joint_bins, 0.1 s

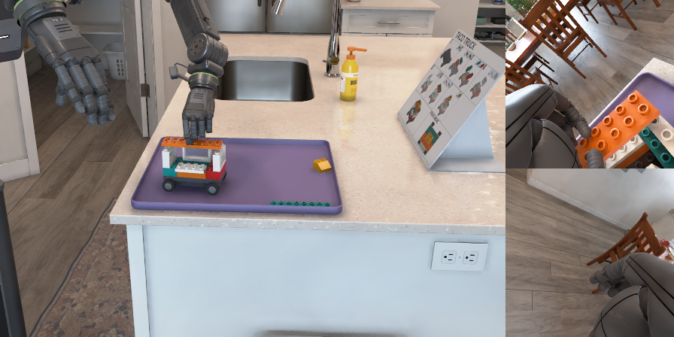R joints 120 29 -118 101 -103 61 -103, 576 -81 339, 0 0 -100, 100 0 0, 81, tips 13 -10 103, 18 89 104, 3 90 105, -11 90 102, -24 88 86. L joints 97 93 -130 117 108 -32 -56, 353 334 111, 0 -1 -100, -52 86 -1, 6, tips 14 -26 90, 15 -53 92, 5 -36 58, -8 -35 52, -18 -34 47. Torso joints 909. Base. Camera 1247 -535 588, -59 70 -40, 76 64 1

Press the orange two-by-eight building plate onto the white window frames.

128 128 128 128 128 128 128 255 128 128 128 128 128 128 128 128 128 128 128 128 128 128 128 127 128 127 126 137 130 118 12 128 128 128 128 128 128 128 128 128 128 128 128 128 128 128 128 128 128 128
